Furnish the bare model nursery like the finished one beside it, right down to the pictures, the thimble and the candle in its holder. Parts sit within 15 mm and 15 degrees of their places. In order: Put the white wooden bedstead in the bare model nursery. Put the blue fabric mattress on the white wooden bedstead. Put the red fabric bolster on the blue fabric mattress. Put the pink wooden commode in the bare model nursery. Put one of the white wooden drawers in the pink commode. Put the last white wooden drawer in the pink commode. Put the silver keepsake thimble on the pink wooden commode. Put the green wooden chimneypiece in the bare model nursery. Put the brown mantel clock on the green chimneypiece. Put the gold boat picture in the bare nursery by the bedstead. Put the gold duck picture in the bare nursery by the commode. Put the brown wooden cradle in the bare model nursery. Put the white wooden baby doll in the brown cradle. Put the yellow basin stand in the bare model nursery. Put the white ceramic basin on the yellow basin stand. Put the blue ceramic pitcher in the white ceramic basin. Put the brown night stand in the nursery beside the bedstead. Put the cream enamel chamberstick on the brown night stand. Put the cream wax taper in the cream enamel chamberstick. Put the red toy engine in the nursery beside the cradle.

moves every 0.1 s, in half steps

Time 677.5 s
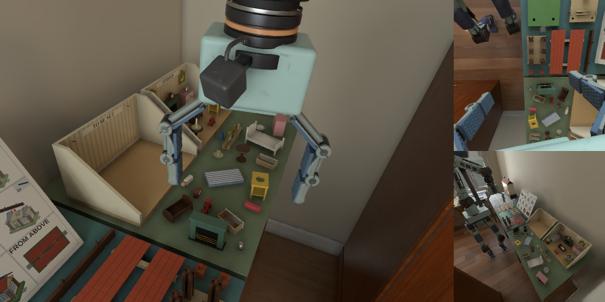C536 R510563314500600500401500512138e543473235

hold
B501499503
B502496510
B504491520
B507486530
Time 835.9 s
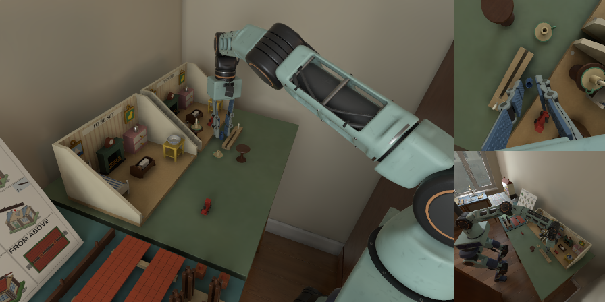C536 R510632461504600492409500458027e528543383

hold
hold
hold
hold
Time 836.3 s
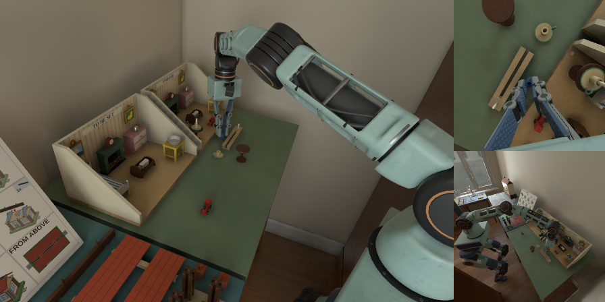C536 R510631461504600492410500457012e528543383

hold
R500490500500498500500
R498476496500492500500
R490460489502472504500
R481454485502452504500
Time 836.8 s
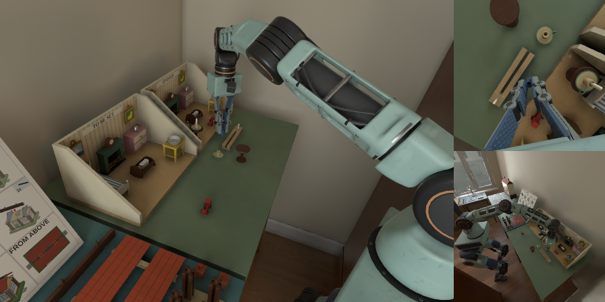C536 R509628460504600493412500452012e528539381

R476454478502438504500
R474458475502432504500
R471460472503430505500
R471466474502430504500e491464469
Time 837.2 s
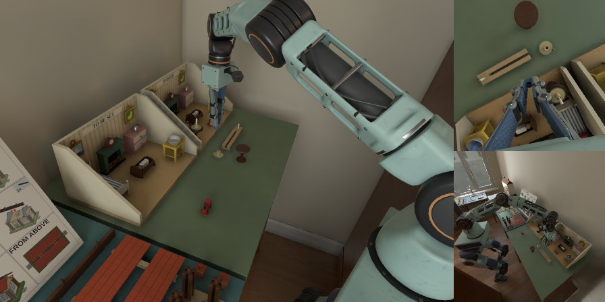C536 R503617455503600497450499414012e526528375

R473470473501430502500e493470472
R473472473501430502500e496468473
R474474475502432504500e498468474
R471476474502430504500
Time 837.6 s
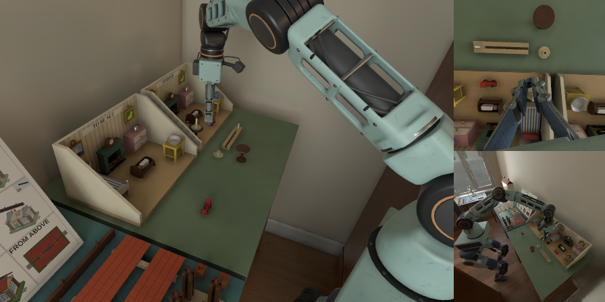C536 R497611449502600500500500400012e525521368

R471478472503430501500
R471478474503430501500
R471480474503430501500
R471482472504430498500
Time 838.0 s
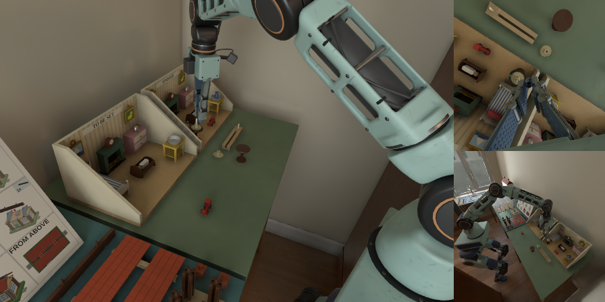C536 R491606443500600502551502414012e525515364

R469484469504430498500e497478472
R469486469504430498500
R466488468504430498500
R465490466504430498500
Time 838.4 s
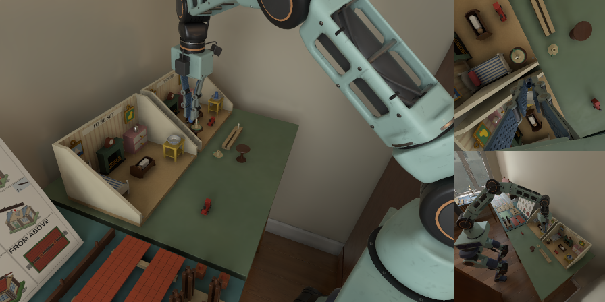C536 R484603436500600506588503452012e526510358

R462496463504430498500
R462504463505434497500
R466514468503444496500e493496481
R473522473503454496500
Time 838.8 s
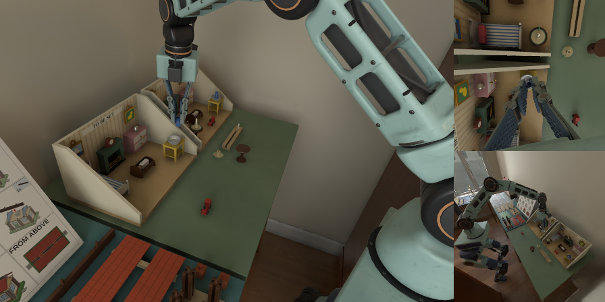C536 R476604428499600508600501500012e525507355

R484526486502468499500
R495520494502482499500
R500510500
R499504498
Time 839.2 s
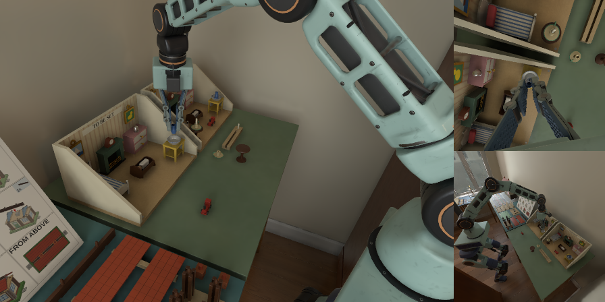C536 R474608426499600510599500516012e524508354

hold
R500500500
hold
R500504500
R500510500498500501500
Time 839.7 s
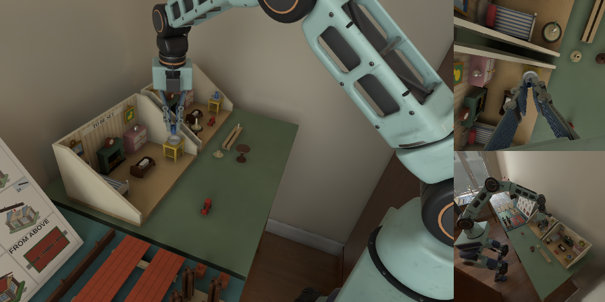C536 R474608426499600510599500516012e524508354

R502518499499500503500
R503522501499500503500
R500520500
R500518500
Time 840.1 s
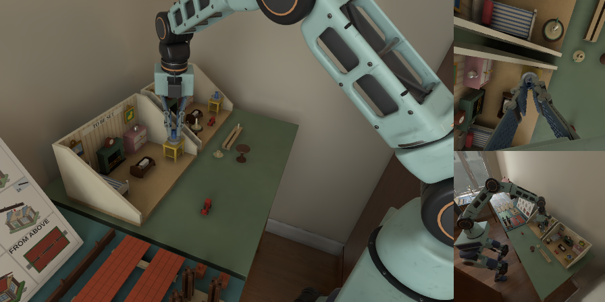C536 R474613426497600509599501516012e524509355

R500514500
R500510500500500500513
R500506500
hold
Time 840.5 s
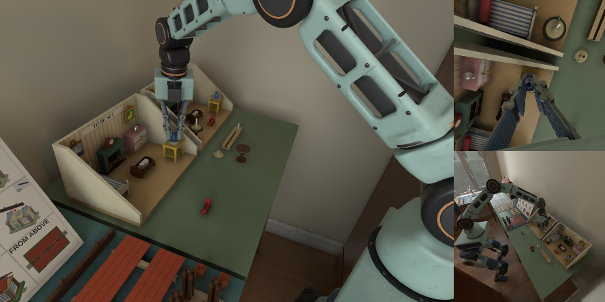C536 R474615426497600509599501516022e524510356

hold
hold
hold
R500486500
R502474499
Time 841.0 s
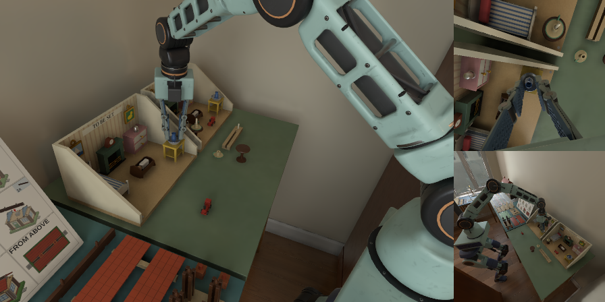C536 R474614426497600509599501516025e524509356

R512460501498506501500
R526454503496514502500
R554458509494528505500e530466494
R580468512490542507500e538462497
